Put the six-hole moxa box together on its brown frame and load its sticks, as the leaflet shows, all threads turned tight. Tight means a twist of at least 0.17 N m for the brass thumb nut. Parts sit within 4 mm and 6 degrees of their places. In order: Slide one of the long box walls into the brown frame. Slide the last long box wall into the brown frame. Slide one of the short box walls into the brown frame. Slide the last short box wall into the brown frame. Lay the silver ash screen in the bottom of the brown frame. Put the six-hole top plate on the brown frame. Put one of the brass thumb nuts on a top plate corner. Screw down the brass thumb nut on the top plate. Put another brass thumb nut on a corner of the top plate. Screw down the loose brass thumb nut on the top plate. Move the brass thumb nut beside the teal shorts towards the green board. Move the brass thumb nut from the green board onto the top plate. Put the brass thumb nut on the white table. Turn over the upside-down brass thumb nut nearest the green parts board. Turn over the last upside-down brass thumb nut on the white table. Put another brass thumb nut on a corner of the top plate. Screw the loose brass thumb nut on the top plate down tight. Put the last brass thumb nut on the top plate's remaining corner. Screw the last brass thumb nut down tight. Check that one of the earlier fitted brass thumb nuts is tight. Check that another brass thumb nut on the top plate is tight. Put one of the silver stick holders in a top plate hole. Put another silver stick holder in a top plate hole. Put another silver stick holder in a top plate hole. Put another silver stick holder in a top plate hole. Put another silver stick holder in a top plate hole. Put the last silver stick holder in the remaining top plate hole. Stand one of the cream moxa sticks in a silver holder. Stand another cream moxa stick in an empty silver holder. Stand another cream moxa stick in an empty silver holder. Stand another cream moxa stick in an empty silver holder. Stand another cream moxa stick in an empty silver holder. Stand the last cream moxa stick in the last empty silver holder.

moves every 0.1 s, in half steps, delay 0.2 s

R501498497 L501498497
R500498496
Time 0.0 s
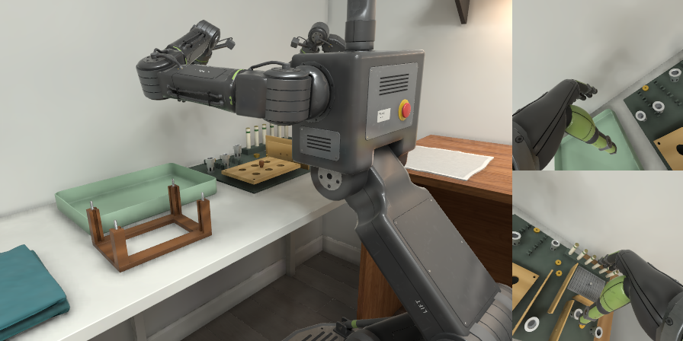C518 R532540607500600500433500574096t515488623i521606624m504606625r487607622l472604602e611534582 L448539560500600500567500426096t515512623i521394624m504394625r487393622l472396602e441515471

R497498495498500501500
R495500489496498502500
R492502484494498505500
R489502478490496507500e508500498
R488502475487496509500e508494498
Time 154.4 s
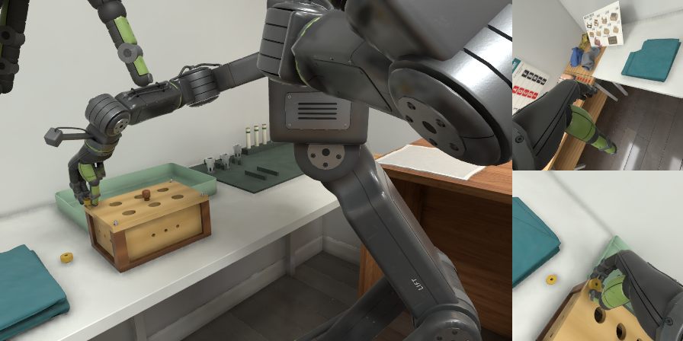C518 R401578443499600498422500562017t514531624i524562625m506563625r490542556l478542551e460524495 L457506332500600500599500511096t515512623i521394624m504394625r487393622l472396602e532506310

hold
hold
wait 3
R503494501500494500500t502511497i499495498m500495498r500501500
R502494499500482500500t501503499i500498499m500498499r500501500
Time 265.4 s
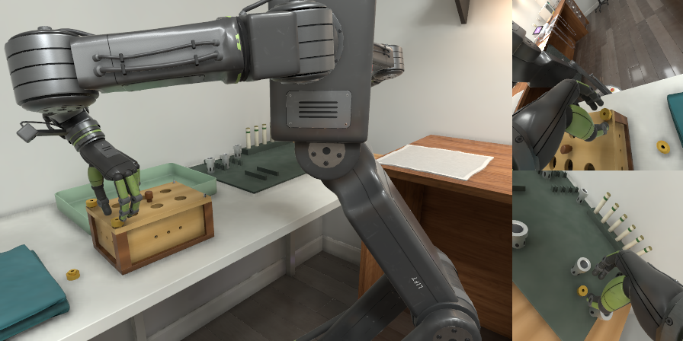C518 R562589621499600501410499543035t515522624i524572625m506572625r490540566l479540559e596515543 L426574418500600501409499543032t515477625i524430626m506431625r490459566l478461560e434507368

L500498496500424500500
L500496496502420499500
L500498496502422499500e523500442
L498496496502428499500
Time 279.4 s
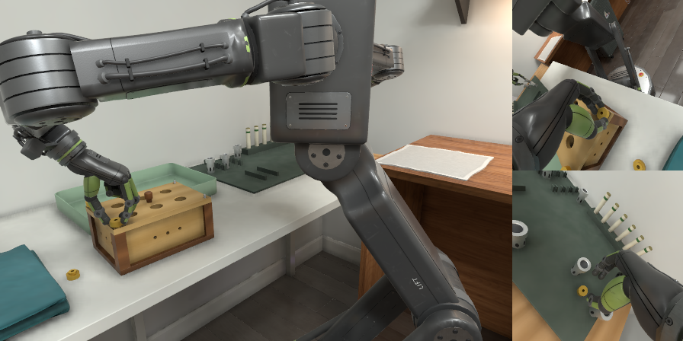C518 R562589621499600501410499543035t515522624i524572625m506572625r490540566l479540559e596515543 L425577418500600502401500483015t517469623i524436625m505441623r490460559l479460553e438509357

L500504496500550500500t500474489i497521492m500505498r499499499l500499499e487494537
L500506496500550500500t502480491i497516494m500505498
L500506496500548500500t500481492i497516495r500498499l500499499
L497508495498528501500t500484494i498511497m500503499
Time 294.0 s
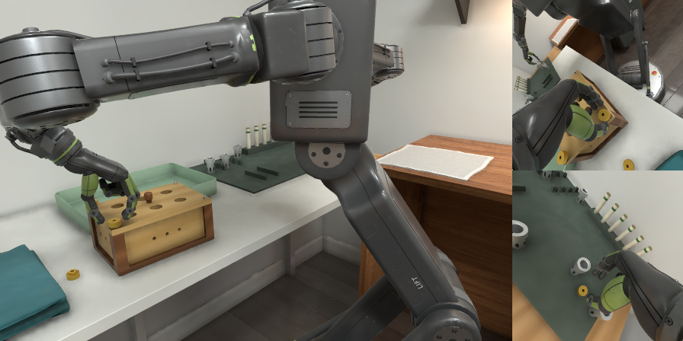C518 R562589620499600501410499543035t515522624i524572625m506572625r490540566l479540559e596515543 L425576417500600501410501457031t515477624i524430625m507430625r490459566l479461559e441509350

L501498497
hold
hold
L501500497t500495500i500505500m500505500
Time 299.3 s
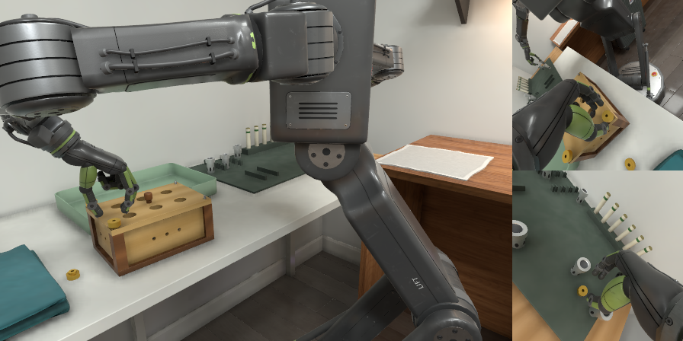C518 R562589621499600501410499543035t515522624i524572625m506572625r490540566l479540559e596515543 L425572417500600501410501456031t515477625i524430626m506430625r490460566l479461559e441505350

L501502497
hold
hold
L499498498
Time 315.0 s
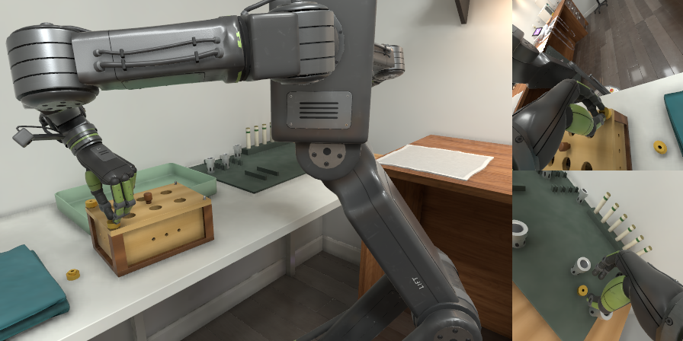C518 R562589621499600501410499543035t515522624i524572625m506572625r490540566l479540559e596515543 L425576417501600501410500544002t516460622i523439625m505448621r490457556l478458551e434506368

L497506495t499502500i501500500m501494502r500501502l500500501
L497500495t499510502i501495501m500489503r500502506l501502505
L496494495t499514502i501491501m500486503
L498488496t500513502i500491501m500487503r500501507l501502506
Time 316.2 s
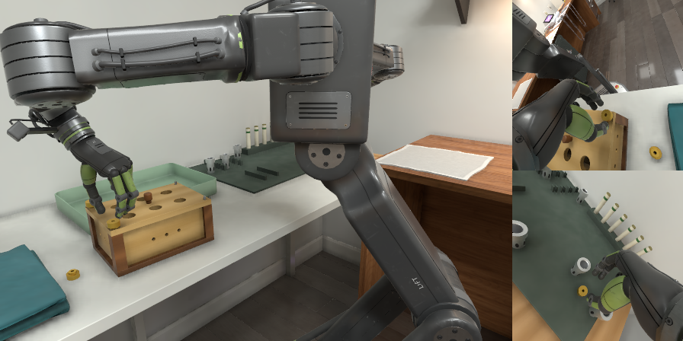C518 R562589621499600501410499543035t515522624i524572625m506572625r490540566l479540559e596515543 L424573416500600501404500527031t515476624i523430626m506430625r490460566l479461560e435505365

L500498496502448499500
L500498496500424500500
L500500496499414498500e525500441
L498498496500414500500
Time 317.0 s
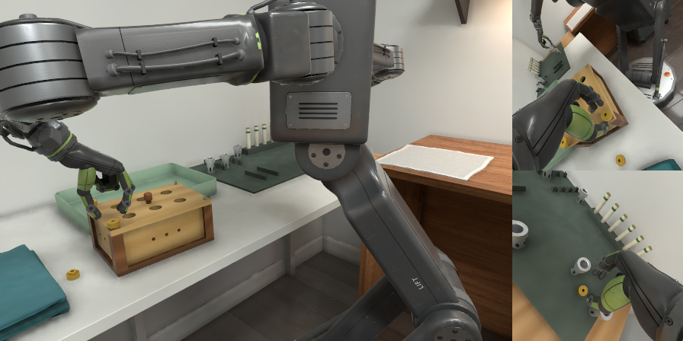C518 R562589620499600501410499543035t515522624i524572625m506572625r490540566l479540559e596515543 L424573415500600500426501433031t515476624i523430626m506430625r490460566l479461560e444506345

L498498496501412502500
L498500496501418502500e541482456
L499500498502450499500
L500498500502484499500
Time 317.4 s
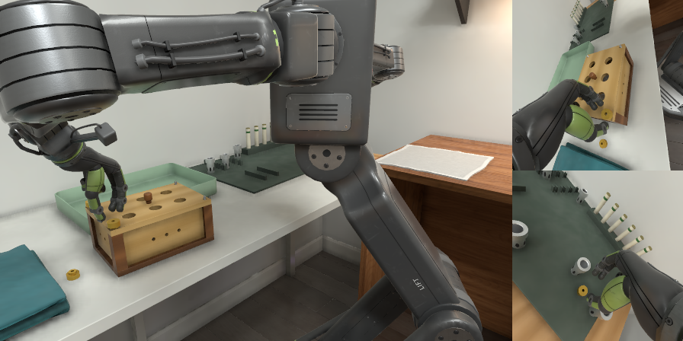C518 R562589620499600501410499543035t515522624i524572625m506572625r490540566l479540559e596515543 L424572415500600500484500401031t515476624i523430626m506430625r490460566l479461560e454504332

hold
hold
hold
hold
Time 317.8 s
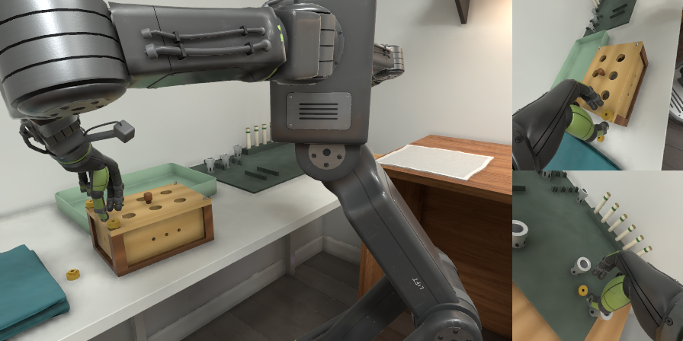C518 R562589621499600501410499543035t515522624i524572625m506572625r490540566l479540559e596515543 L424572415500600501498501400031t515476624i523430626m506430625r490460566l479461560e457502329

L502512499501500502500
L503522501
L502524499
L499520498
L497516499
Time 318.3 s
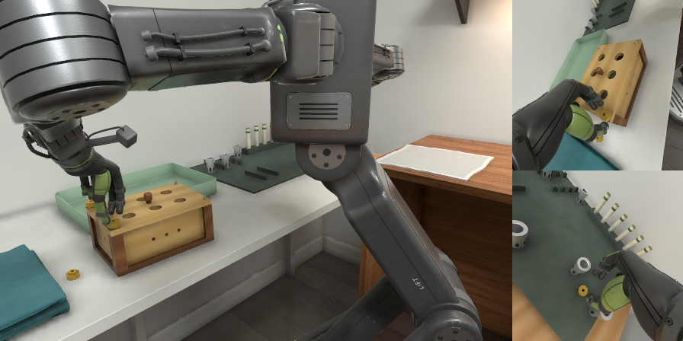C518 R562589621499600501410499543035t515522624i524572625m506572625r490540566l479540559e596515543 L424575415499600501498501400031t515476624i523430626m506430625r490460566l479461560e457503329

L497512499500498500500
hold
hold
hold
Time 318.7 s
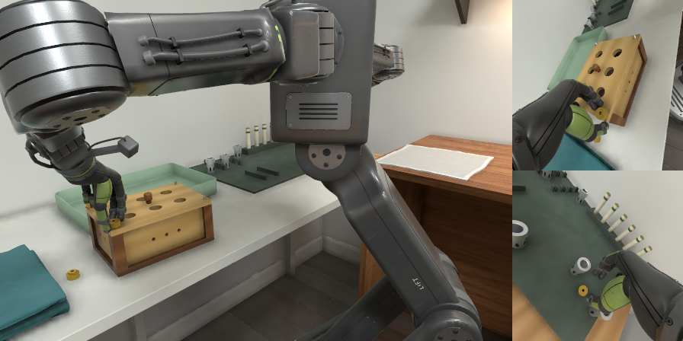C518 R562589621499600501410499543035t515522624i524572625m506572625r490540566l479540559e596515543 L424579415499600501499501400031t515476624i523430626m506430625r490460566l479461560e456504330

L501498497t500495500i500506500m500505500
Lt500491500
L499498498t500496500i500506500m500505500
Lt500497500i500501500m500505500
Lt500501500i500502499m500501500
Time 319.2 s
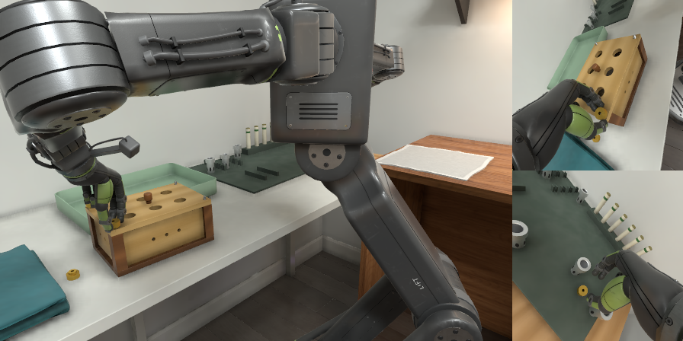C518 R562589621499600501410499543035t515522624i524572625m506572625r490540566l479540559e596515543 L424578415499600501499501400021t515471624i524435626m506435625r490460566l479461560e456504329

Lt501491497i499506498m500503498r500500498l500500499
Lt502482495i499510497m500507497r500500497l501500497
Lt502478492i498512496m500509496
L499498498500502500500r500500497l501499497
L499498498500510500500t502479492i498513496m499510496r500500497l501499497
L498498501500522500500
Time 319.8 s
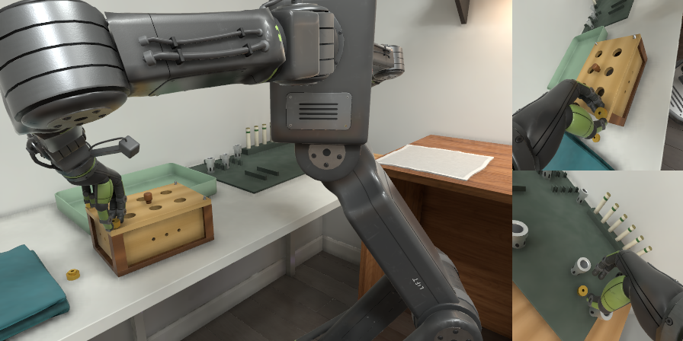C518 R562589620499600501410499543035t515522624i524572625m506572625r490540566l479540559e596515543 L424578415499600501499501400017t515468624i524436625m507437625r490460563l479461557e456504330

L498498501500532500500t502478492i498514496r500500497l500500498
L500498500500540500500l500500498
L500498500500542500500t500475490i498515495m500509496r500499497l500500498
L500500500500544500500t500473489i498516495m500510496l500499498e476500528
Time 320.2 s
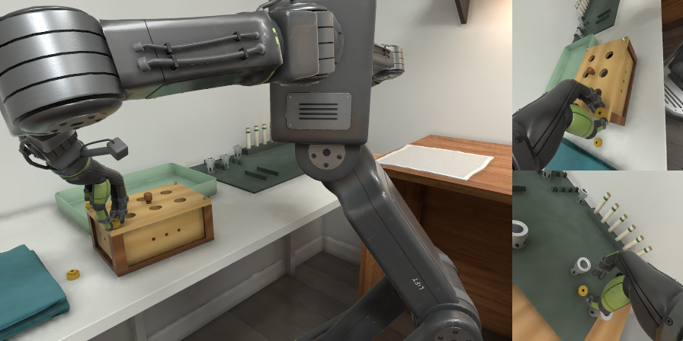C518 R562589620499600501410499543035t515522624i524572625m506572625r490540566l479540559e596515543 L424578415499600501480501402016t517468624i524436625m506439624r490460560l479460554e454505331

L502500499502544499500t498472488i498517494r500499498
L502498499500544500500t496473489r500499498
L502498499500544500500t494475489i497517494m501507496l500499499
L503498501500540500500t492477491i497516495m501506497r500499499
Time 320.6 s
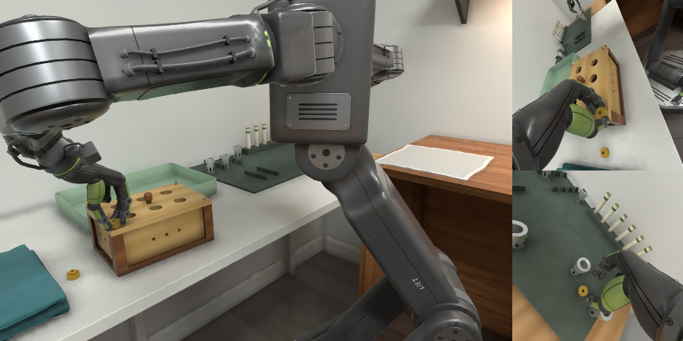C518 R562589621499600501410499543035t515522624i524572625m506572625r490540566l479540559e596515543 L424579415499600502450501414014t522467623i525436626m505440624r490459557l479459552e450506337

L504498500500524500500t490479492i497515495r499499499
L504498498t488479492i497514495m501504498
Lt487481492m501503498
Lt494482493i498514496m501502499
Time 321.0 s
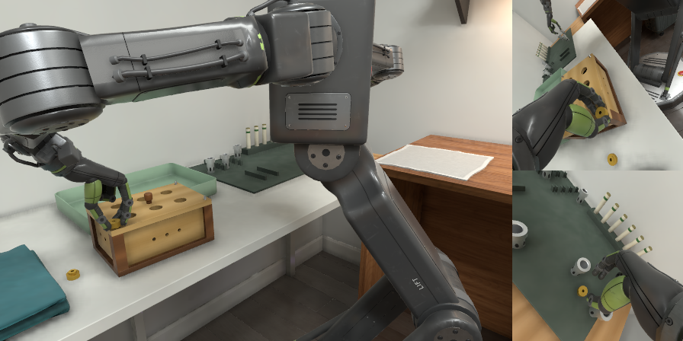C518 R562589621499600501410499543035t515522624i524572625m506572625r490540566l479540559e596515543 L424578416499600502432501427014t521468624i524436626m505441624r490458556l478458551e446508342

Lt502485495
Lt508486496i497516495m500503499
Lt510487497
Lt510488497i497514495m500502500
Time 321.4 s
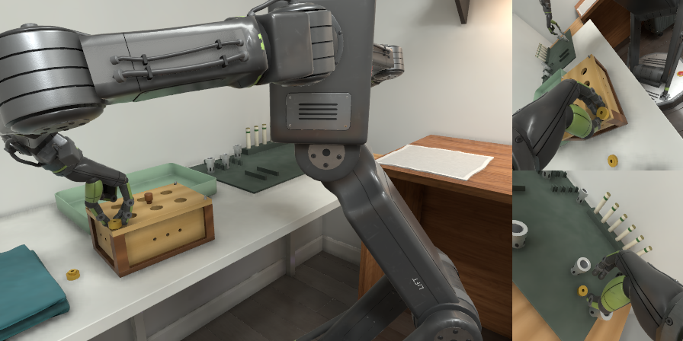C518 R562589621499600501410499543035t515522624i524572625m506572625r490540566l479540559e596515543 L424578416500600502431501427009t507463622i525437626m506442623r489457556l478458551e446508342

Lt511488497i498512496m500501500
Lt511490498m500500501
Lt511492499i497511497m500499501
Lt511493499i497510497m500498501
Lt512495499
Lt508498500i499508498m500499500
Lt506498500i499507499r500500501l500500501
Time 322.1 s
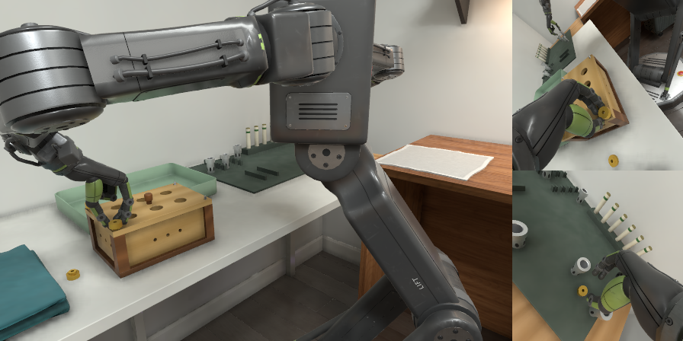C518 R562589621499600501410499543035t515522624i524572625m506572625r490540566l479540559e596515543 L424578416499600502431501428011t511465623i524437626m506441625r489457556l478458551e446508342

Li499507498r500500502
Lt504498500i499504499r500500501
L499500494t501499500i500500499r500500499l500500499
L499498494t500501500i500498500m500498500
Lt501503500i500496500m500496500
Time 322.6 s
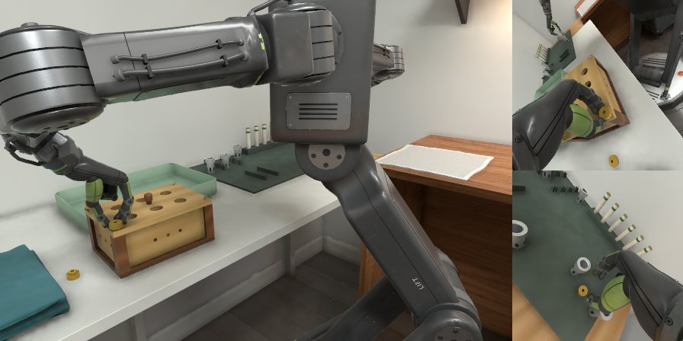C518 R562589621499600501410499543035t515522624i524572625m506572625r490540566l479540559e596515543 L424578416499600502431501428013t512467624i524437626m506441624r490458557l478458552e446508342

Lt501508500i500493500m500491501r500500501l501500501
Lt503511500i500493499m500491501r500500503l501502503
Lt502508500i500496499r500501504l501502506
Lt502503500i500500499m500497500r500502507l500501503
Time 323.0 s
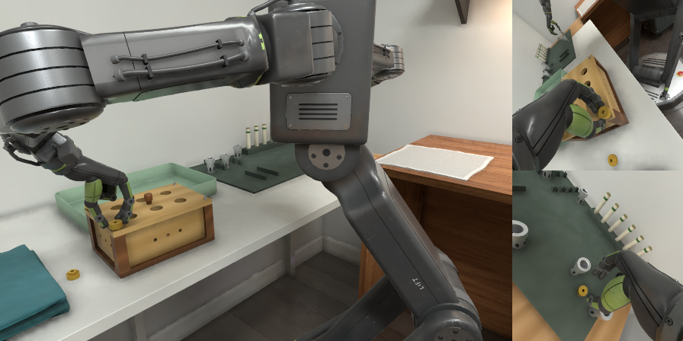C518 R562589620499600501410499543035t515522624i524572625m506572625r490540566l479540559e596515543 L424578415500600502431501427021t512470624i524432626m506436625r490458556l478458551e446508342

L497492499t501502500i500499500m500497500l500500502
L495474498500496500500i500499500r500501505l500500502
L487464497500486500500r500500502
L478472495500476500500
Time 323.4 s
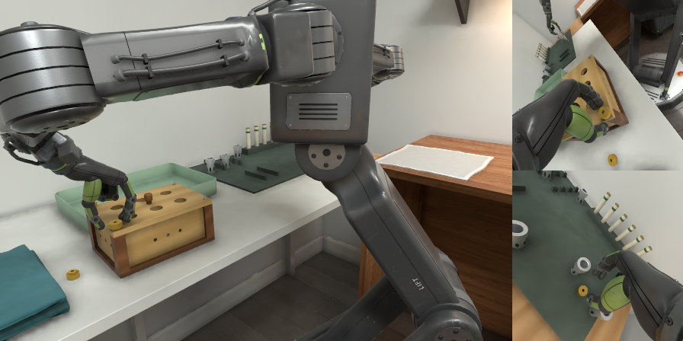C518 R562589621499600501410499543035t515522624i524572625m506572625r490540566l479540559e596515543 L424577416499600502431501427034t515478624i524428625m506429625r490460563l478460555e446507342

L471484496500468500500r500500501l501500502e506488490
L470492497500464500500e506486490
L471498494500466500500
L469502495502466499500
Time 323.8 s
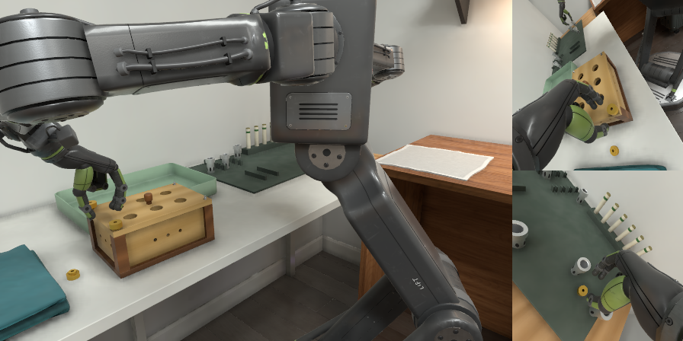C518 R562589620499600501410499543035t515522624i524572625m506572625r490540566l479540559e596515543 L420571415499600501444501417036t515479624i524427625m506428625r490460566l478460558e447505339

L470504497502464499500l500501501
L470508497500464500500
L471512494500466500500
L471516494500466500500
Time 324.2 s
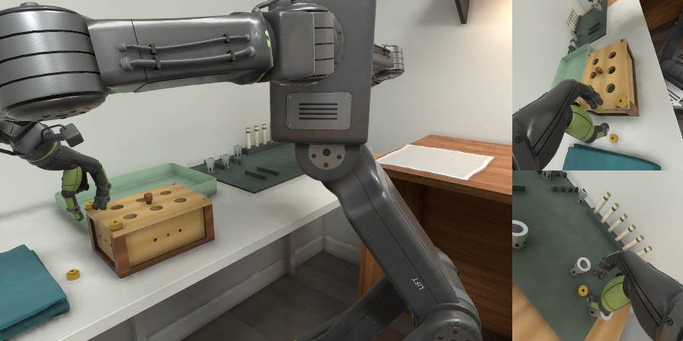C518 R562589621499600501410499543035t515522624i524572625m506572625r490540566l479540559e596515543 L414572415500600502469502405036t515479624i524427625m506428625r490460566l479461559e449504337

L469518495500464500500
L470524497500464500500
L470530497500466500500e497500504
L471538496501466502500e495502507
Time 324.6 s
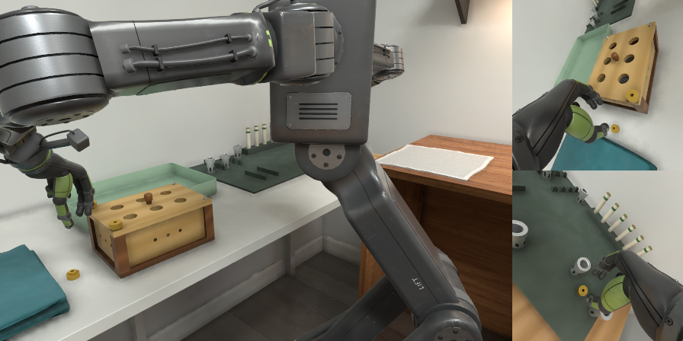C518 R562589621499600501410499543035t515522624i524572625m506572625r490540566l479540559e596515543 L407575414500600501495501400036t515479624i524427625m506428625r490460566l478461560e450505336

L471552496501466502500e492508511
L474572497500470500500
L479578497500474500500
L488566499501484502500
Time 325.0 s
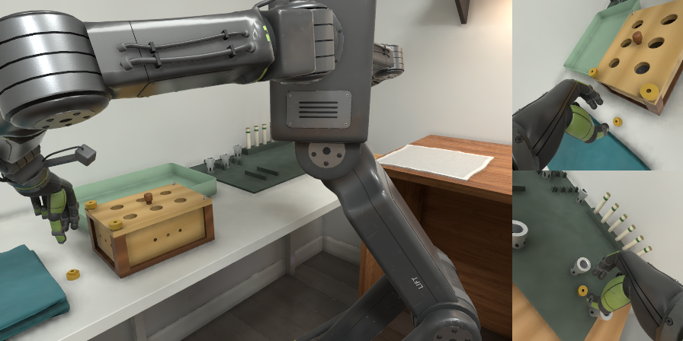C518 R562589621499600501410499543035t515522624i524572625m506572625r490540566l479540559e596515543 L401584414500600502521502402036t515479624i524427625m506428625r490460566l478461560e449506338

L497548499
L499522498
hold
L499498498500500500500
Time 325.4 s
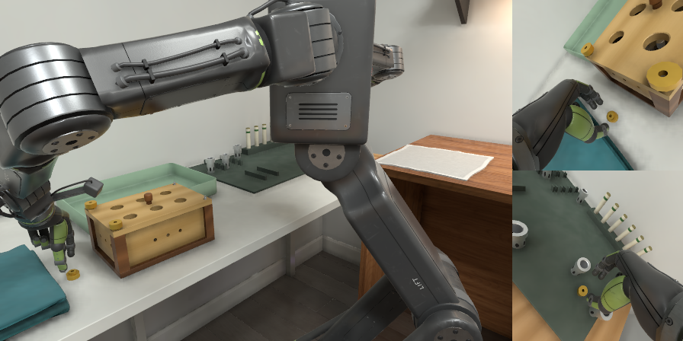C518 R562589621499600501410499543035t515522624i524572625m506572625r490540566l479540559e596515543 L398599414500600502534502406036t515479624i524427625m506428625r490460566l478461560e447513342

hold
L502502499
L505506497
L510508497
L510508497498500501500
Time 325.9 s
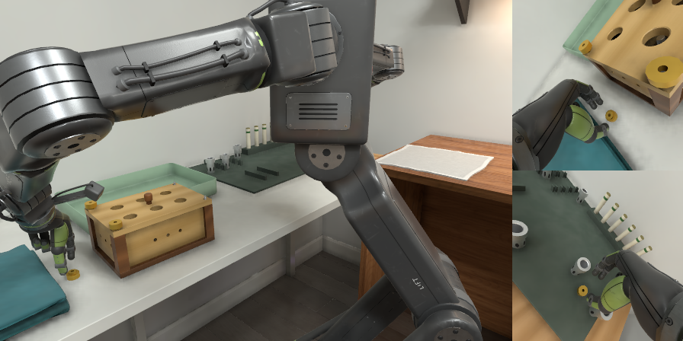C518 R562589621499600501410499543035t515522624i524572625m506572625r490540566l479540559e596515543 L398600414500600501534502406036t515479624i524427625m506428625r490460566l478461560e447513342

L507510496
L504514498
L501520497
L499520498
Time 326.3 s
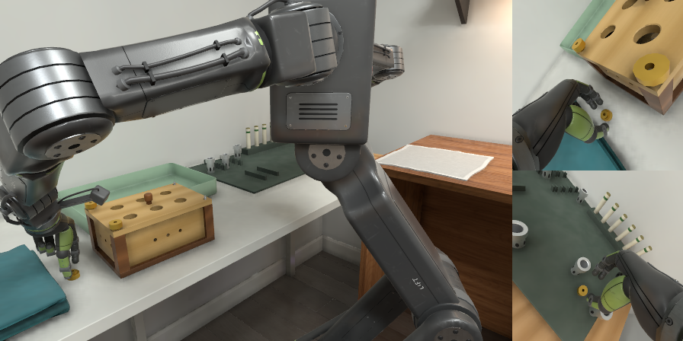C518 R562589621499600501410499543035t515522624i524572625m506572625r490540566l479540559e596515543 L400602414499600501534501406036t515479624i524427625m506428625r490460566l478461560e447513342

L499518498
hold
L501506497
Lt500498500m500501500
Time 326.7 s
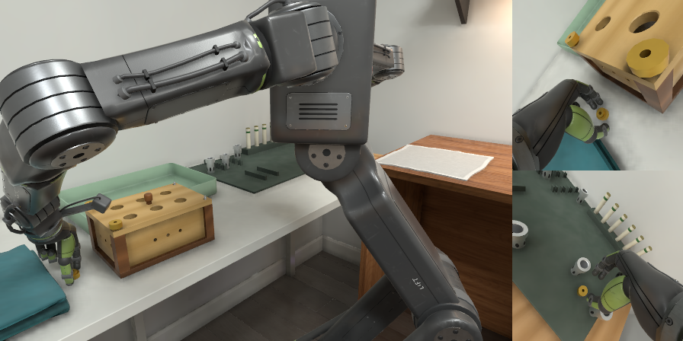C518 R562589621499600501410499543035t515522624i524572625m506572625r490540566l479540559e596515543 L400605414499600501534501406037t515479624i524428625m506428625r490460566l478461560e447516342

Lt500494499i500502500m500503499r500500498l501499498
Lt501489499i499504500m500505499r500500497
Lt501489498i499505499l501499497
Lt500492499i500506499m500504499r500500497
Lt500495499i500506499m500504499r500500497l500500498
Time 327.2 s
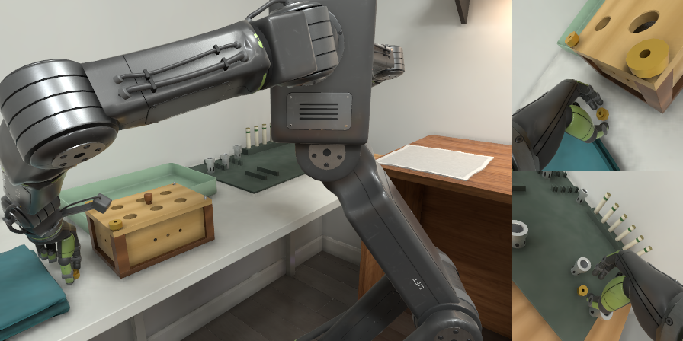C518 R562589621499600501410499543035t515522624i524572625m506572625r490540566l479540559e596515543 L400605414499600501534501406030t515475623i524428625m506431624r490460565l479461558e447516343

Lr500500497l500500498
Lt500496499i500505500m500503500r500500497l500500498
Lr500499497l500499498
Lt500495499m500503500r500499497l500499498
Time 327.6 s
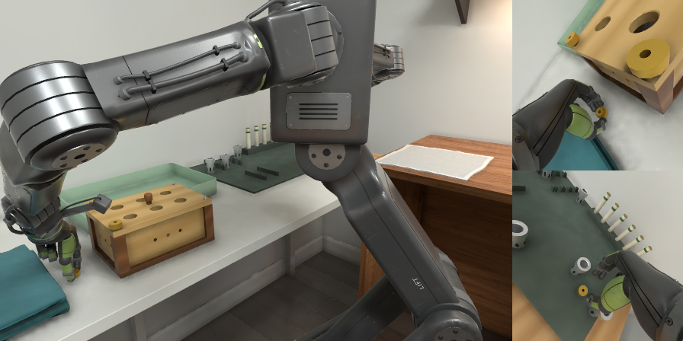C518 R562589621499600501410499543035t515522624i524572625m506572625r490540566l479540559e596515543 L400605414499600501534501406019t516468623i523432624m506435624r490460561l479460555e447517343

L502504495t501494499i499505499l500499498
L502502495i499506499m500503499r500499498l500499498
Lt501493499m500503499l500499498
Lm500504499r500499499
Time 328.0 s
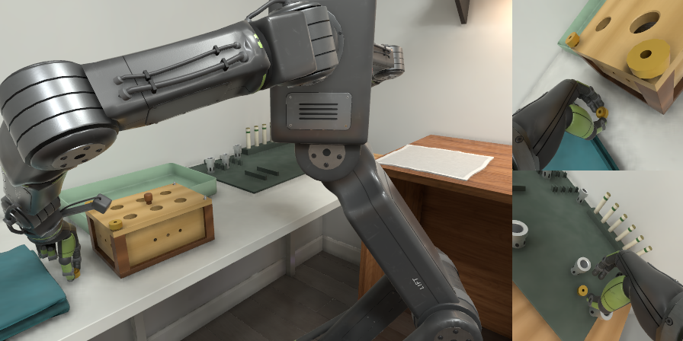C518 R562589621499600501410499543035t515522624i524572625m506572625r490540566l479540559e596515543 L399605414499600501534502406018t516468623i524433625m506436624r490459558l478459553e447516342

L500502496i499506499r500499499
Lt501492498i499507499r500499499
Lm500504499r500499499
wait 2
L500498496
L500494496
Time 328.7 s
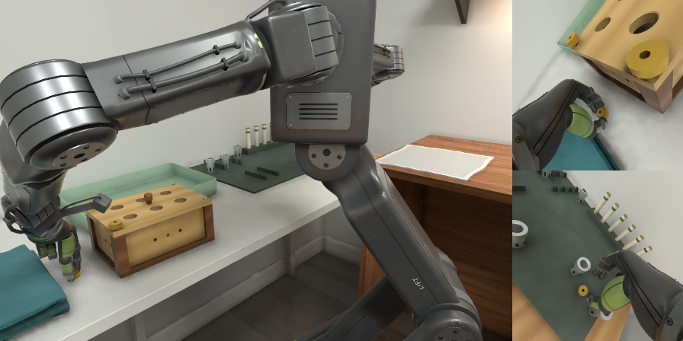C518 R562589621499600501410499543035t515522624i524572625m506572625r490540566l479540559e596515543 L400605414499600501534501406017t516468624i524434626m506437625r490457556l478458551e447516342

L499488498t501493498m500503499
L499482498t501495499i499505499m500502500e497484499
L499480498
L497482499
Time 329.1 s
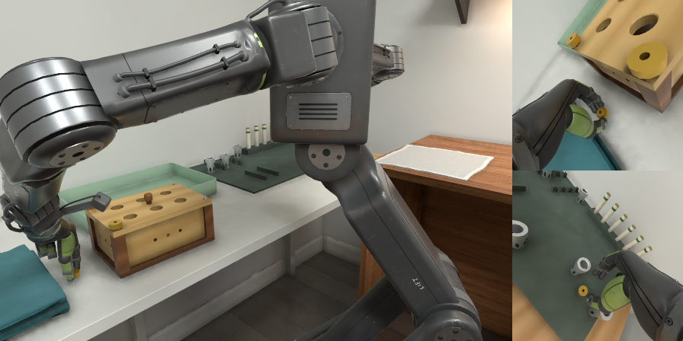C518 R562589620499600501410499543035t515522624i524572625m506572625r490540566l479540559e596515543 L400604413499600501534501406017t516468624i524434626m506438625r490457556l478458551e447515342

Lr499500500
L500496500
hold
hold
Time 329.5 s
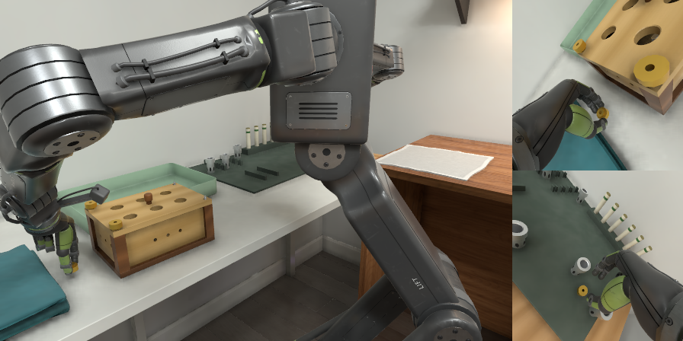C518 R562589621499600501410499543035t515522624i524572625m506572625r490540566l479540559e596515543 L399601414499600501534501406018t516469624i523434626m506438625r490457556l478458551e447513341

L499478498
L500452500
L506426504500502500500
L515410513500504500500e505444487
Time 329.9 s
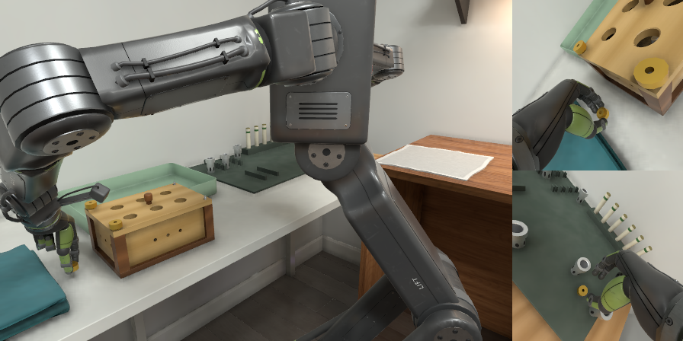C518 R562589621499600501410499543035t515522624i524572625m506572625r490540566l479540559e596515543 L400599414499600501534501406018t516469624i523434626m506438625r489457556l478458551e447512341

L527406527500508500500
L540414541500512500500t501492498
L553432554500514500500t501493498m500501499
L562448563499516498500
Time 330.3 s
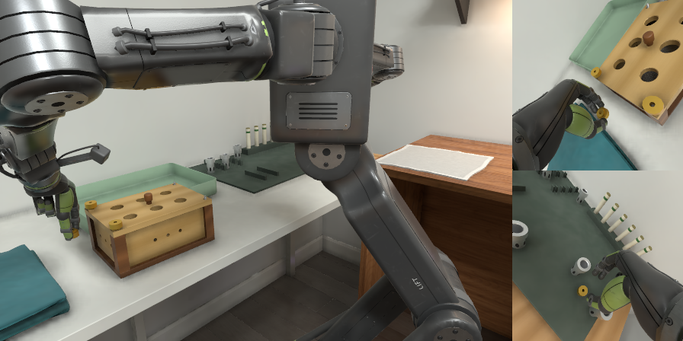C518 R562589620499600501410499543035t515522624i524572625m506572625r490540566l479540559e596515543 L403581417499600501530501405018t516469624i523434626m506438625r489457556l478458551e448501338

L569464568499518498500e480470532
L572476574502520499500e476472541
L575490575502520499500
L576498574502520499500
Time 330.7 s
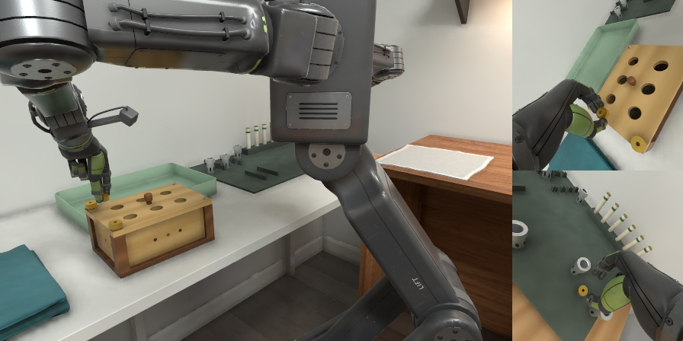C518 R562589621499600501410499543035t515522624i524572625m506572625r490540566l479540559e596515543 L417569431499600500519500402018t516468624i523434626m506437625r489457556l478458551e446493342

L575504577502520499500
L575512577502520499500e466496577
L576516574502520499500
L575520572502518499500t502493498m500502499
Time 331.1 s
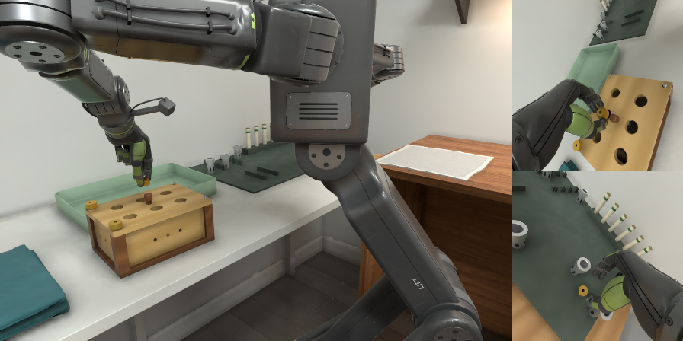C518 R562589621499600501410499543035t515522624i524572625m506572625r490540566l479540559e596515543 L436568450499600501501501400018t516468624i523434626m506437625r489457556l478458551e438490359

L575524572502518499500t502494498
L575526572502520499500t501493498i500506498
L573528571502518499500i500505498e489532595
L572532569502518499500t501492498i499506498
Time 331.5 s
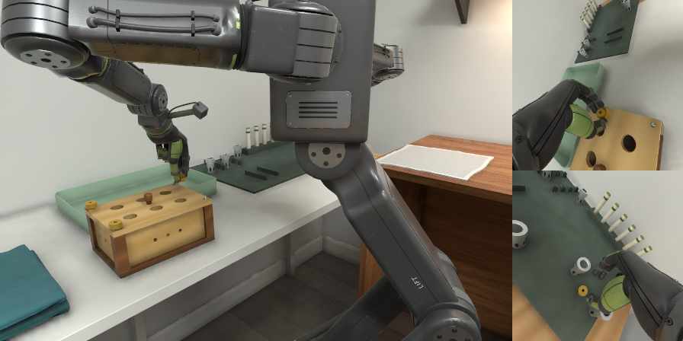C518 R562589621499600501410499543035t515522624i524572625m506572625r490540566l479540559e596515543 L451573465500600501489501401018t516469624i523434626m506438624r489457556l478458551e433494372

L572536569502518499500t501491498m500502500r500499500
L572538569502518499500t501490497m500503499
L569542564500518500500
L567544563500516500500i499507498
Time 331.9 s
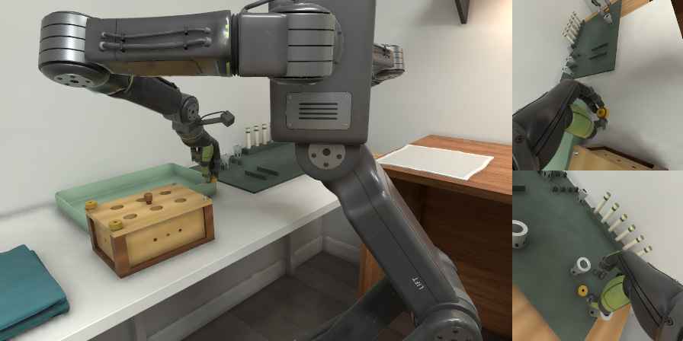C518 R562589621499600501410499543035t515522624i524572625m506572625r490540566l479540559e597515543 L467580481501600502474502403017t516468624i524434625m506438625r489457556l478458551e432502393

L566550561503516501500e532574574
L561554557503516501500e539596557
L544552541502510499500e538590537
L528544524502506499500e531570518
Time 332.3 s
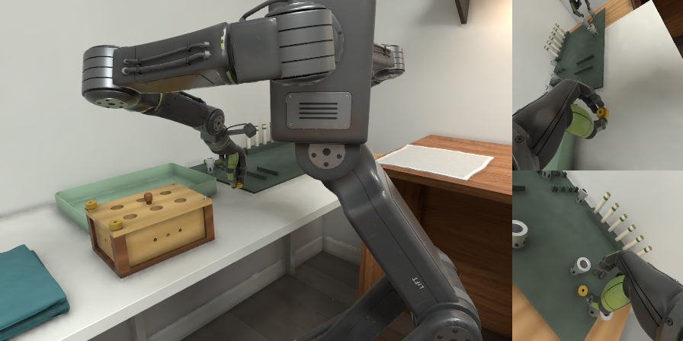C518 R562589621499600501410499543035t515522624i524572625m506572625r490540566l479540559e597515543 L484592498501600501460502408017t516468623i523434625m506438625r490457556l478458551e439520414

L512524510e519542506
Lt502493498i499506499m500502500e506512504
L496500497t502494499m500501500
Li499505499
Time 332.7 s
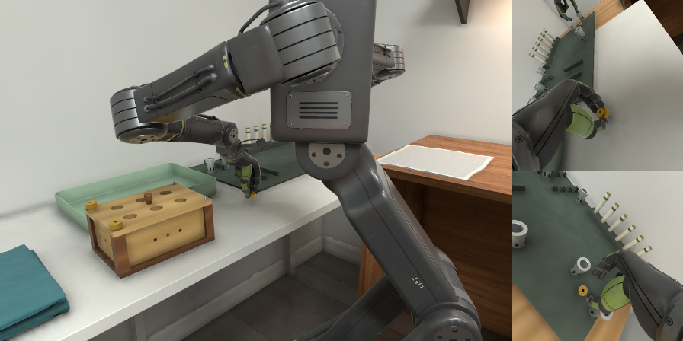C518 R562589621499600501410499543035t515522624i524572625m506572625r490540566l479540559e597515543 L490600503502600502457502410017t516468623i523434625m506438625r490457556l478458551e443529416

hold
L499498498t501494498
L499504498
L499514498e509520500
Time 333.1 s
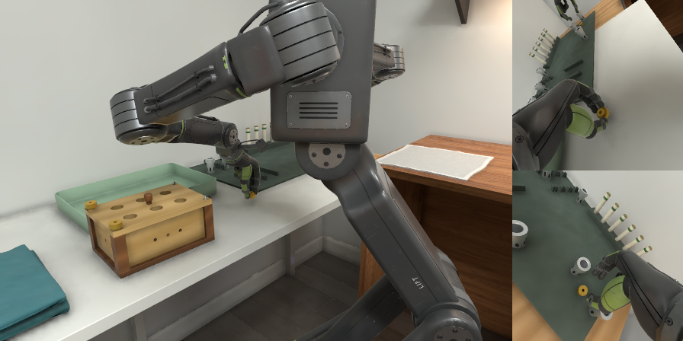C518 R562589621499600501410499543035t515522624i524572625m506572625r490540566l479540559e597515543 L489600503501600502457502410018t517469624i523434626m506438625r490457556l478458551e443530416

L501518497e512528497
L501516497e512526497
L500508500e508518498
hold
